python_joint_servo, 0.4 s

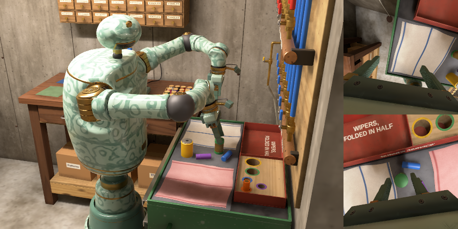R joints 103 12 -100 103 104 -98 123, 469 8 75, 35 0 -94, 0 -100 0, 52. L joints 114 57 -99 115 -115 111 -159, 423 261 140, 0 0 -100, 0 -100 0, 110. Torso joints 362. Base. Camera 587 -1311 771, -21 89 -41, 97 23 -1
right.servo_j([1.796, 0.201, -1.738, 1.790, 1.816, -1.707, 2.150])
right.gripper.move(0.052)
left.servo_j([1.986, 0.994, -1.734, 2.010, -2.008, 1.939, -2.767])
left.gripper.move(0.110)
torso.move(0.362)
base.move(0.000, 0.000, 0.000)

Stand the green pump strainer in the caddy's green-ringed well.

right.servo_j([1.761, 0.202, -1.752, 1.790, 1.764, -1.682, 2.151])
right.gripper.move(0.048)
